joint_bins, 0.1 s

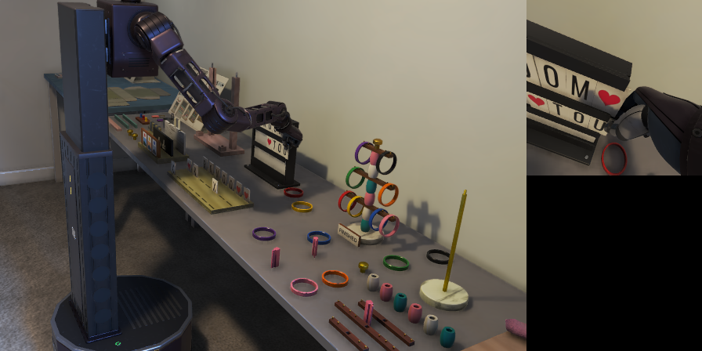R joints 28 31 -33 80 36 -48 37, 577 -167 150, 6 35 -93, 99 -12 2, 0, tips 13 33 104, 14 45 105, 6 38 55, -8 35 49, -18 34 45. Torso joints 783. Base. Camera -499 -1739 738, 49 80 -35, 86 -51 6

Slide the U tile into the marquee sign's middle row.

128 128 128 128 128 128 128 1 128 128 128 128 128 128 128 128 128 128 128 128 128 128 128 128 128 128 128
